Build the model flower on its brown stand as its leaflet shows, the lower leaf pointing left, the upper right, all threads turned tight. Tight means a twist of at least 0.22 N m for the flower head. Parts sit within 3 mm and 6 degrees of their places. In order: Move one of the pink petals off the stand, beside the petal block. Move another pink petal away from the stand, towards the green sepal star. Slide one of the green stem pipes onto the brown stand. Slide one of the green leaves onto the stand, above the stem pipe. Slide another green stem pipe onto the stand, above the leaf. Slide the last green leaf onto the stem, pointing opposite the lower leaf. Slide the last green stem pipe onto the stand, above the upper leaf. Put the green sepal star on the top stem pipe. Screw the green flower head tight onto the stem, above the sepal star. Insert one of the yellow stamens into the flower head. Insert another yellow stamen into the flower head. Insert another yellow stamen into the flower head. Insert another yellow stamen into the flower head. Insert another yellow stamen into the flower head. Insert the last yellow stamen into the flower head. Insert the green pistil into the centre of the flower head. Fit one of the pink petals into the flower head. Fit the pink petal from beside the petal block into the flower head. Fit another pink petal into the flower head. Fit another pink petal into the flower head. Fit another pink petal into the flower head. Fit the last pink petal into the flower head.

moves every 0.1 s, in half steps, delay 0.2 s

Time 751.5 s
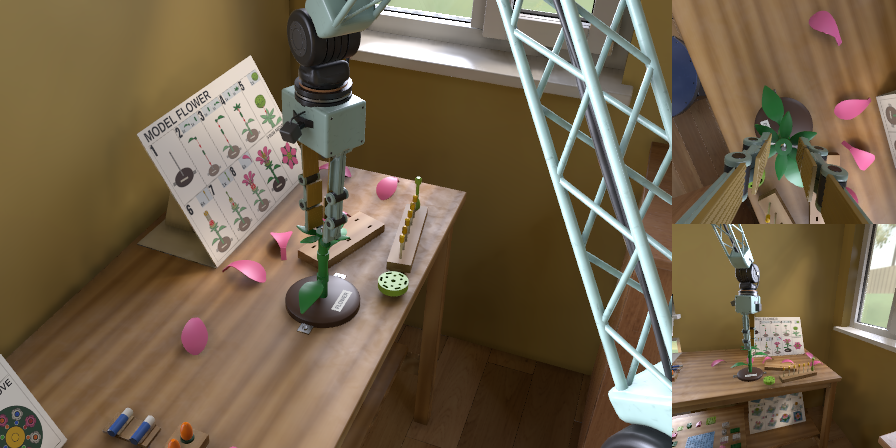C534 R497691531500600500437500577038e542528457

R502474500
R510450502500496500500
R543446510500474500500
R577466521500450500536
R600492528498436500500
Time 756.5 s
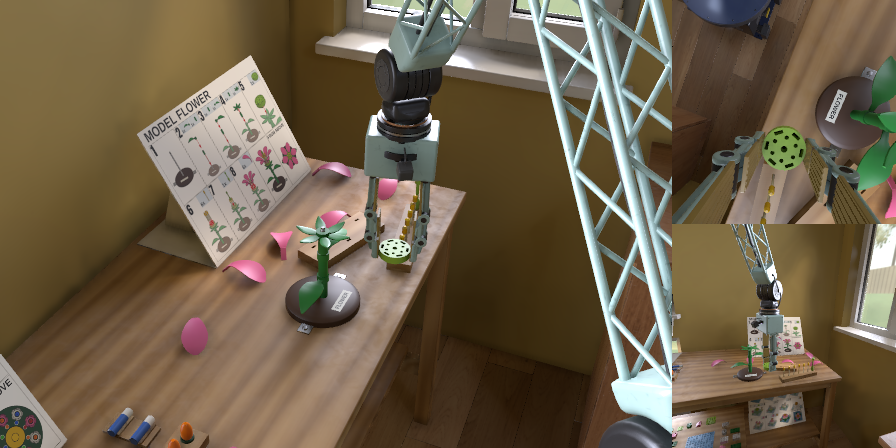C534 R529703540499600502401499513056e557528465

R411414478498474498500
R397432474498468500500
R391458472498466500500
R397480474498468502500
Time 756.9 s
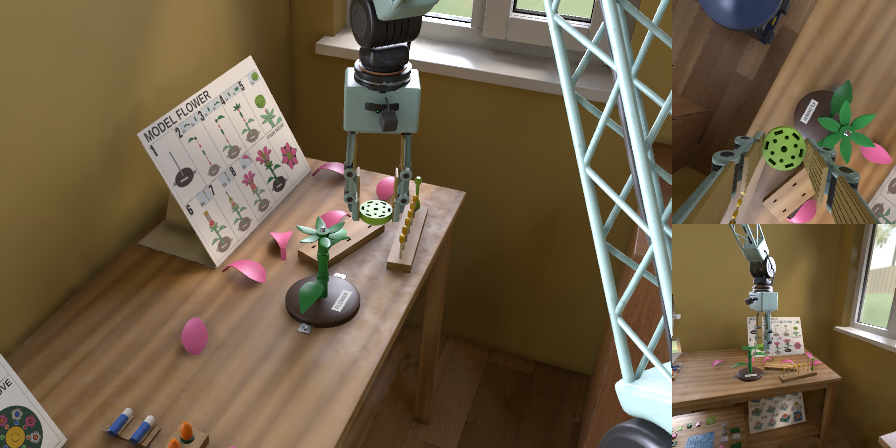C534 R518685537500600501400500501056e555523455

R428514482497478504500
R465538491
R490538500
hold
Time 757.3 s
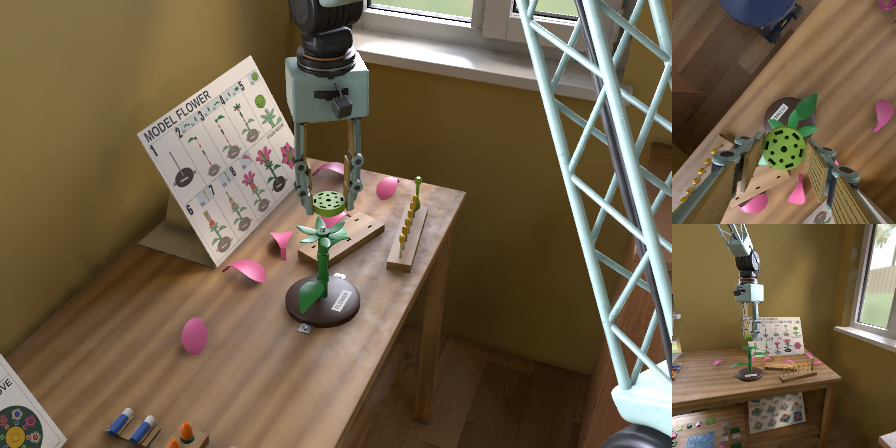C534 R498681532502600500402502479056e544525453

R500500500502498502500
hold
hold
R500502500
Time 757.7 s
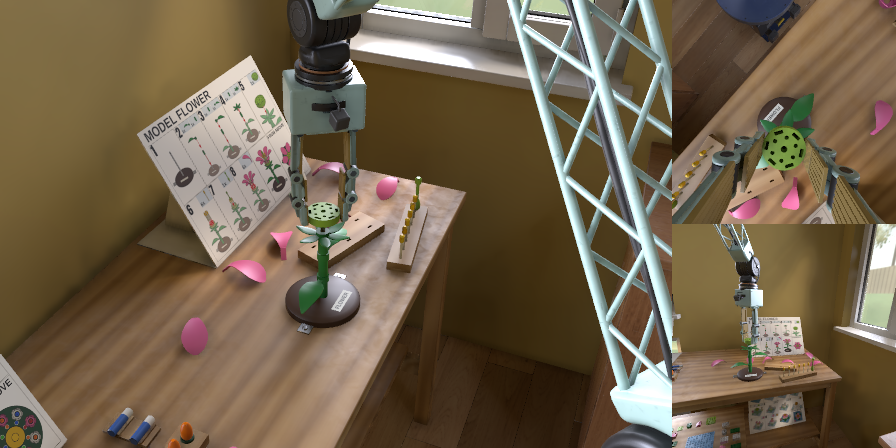C534 R497684532500600500402500478056e545525453

R500506498
R500510498
R500512498
R500512498
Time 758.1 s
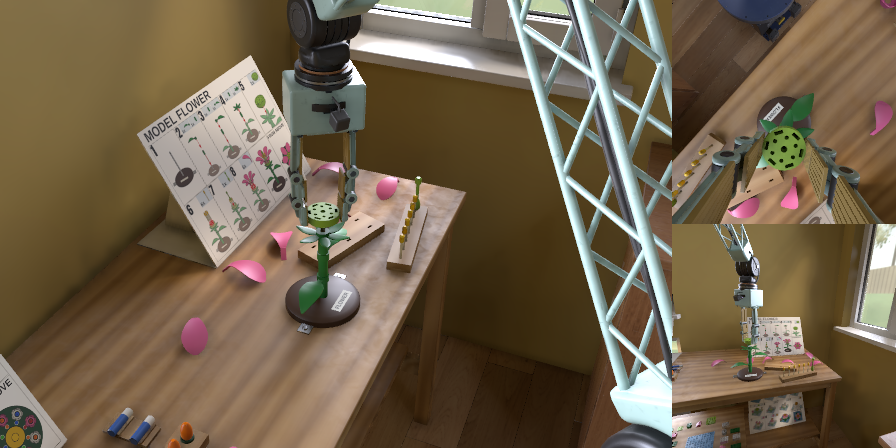C534 R497685531500600500402500478056e544525454

R500512500
R500510500
R500500500
hold
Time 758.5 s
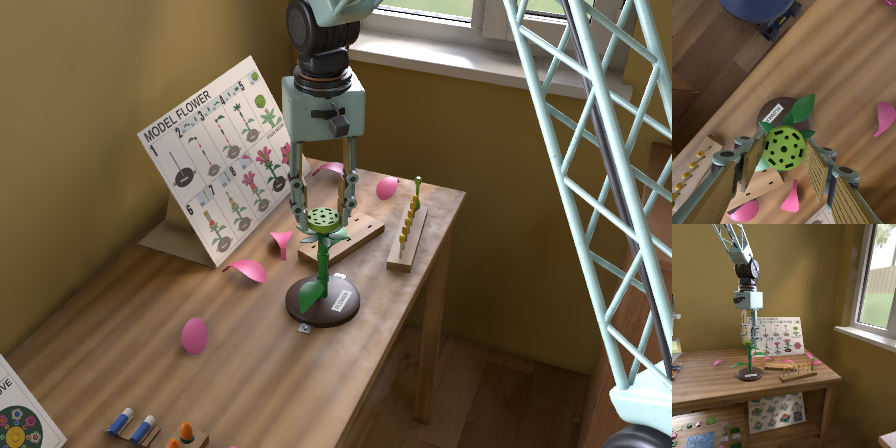C534 R497687531500600500402500478056e544526454

hold
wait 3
R500500500500534500500
R500500500500568500500
R500502500500584500500
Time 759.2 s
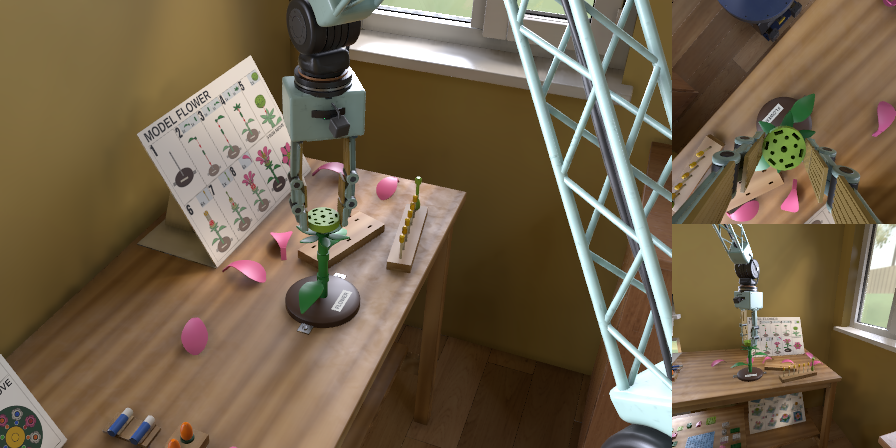C534 R497687531500600500402500480056e544526454

R502502500500584500500
R502502500500582500500
R500502498500582500500
R500502498500584500500
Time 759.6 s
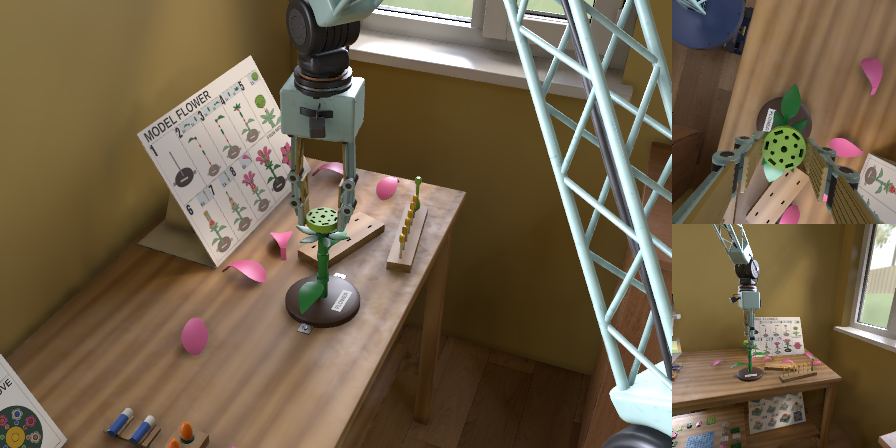C534 R497687531500600500408500539056e544526454

R500502498500584500500
R502502498500584500500
R502502498500582500500
R500502498500582500500
